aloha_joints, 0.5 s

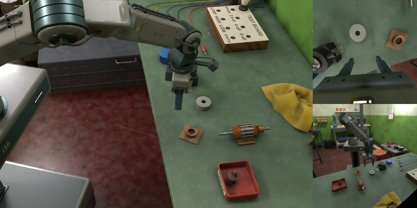R joints 6 53 44 87 -41 57 -137, 599 218 45, 0 1 -100, 12 -99 -1, 68. Torso joints 480. Camera 684 -536 809, -14 67 -73, 98 22 2
[0.098, 0.932, 0.768, 1.517, -0.720, 0.990, -2.388, 0.61, 0.480]

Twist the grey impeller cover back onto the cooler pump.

[0.042, 1.024, 0.756, 1.315, -0.718, 1.078, -2.454, 0.61, 0.480]
